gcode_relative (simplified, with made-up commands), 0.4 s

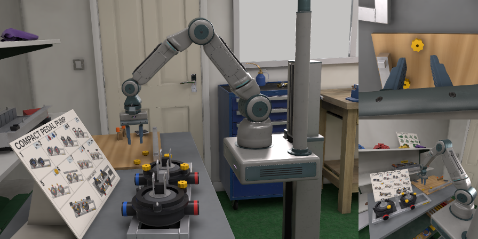R 560 -14 976, 0 0 -100, 99 10 0, 38. Base. Camera 466 1494 1399, -6 -97 -22, -100 7 -4

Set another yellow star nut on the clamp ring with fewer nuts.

G91 G1 X0.5 Y-0.7 Z-22.1 A0.0 B0.2 C12.7 S37.9
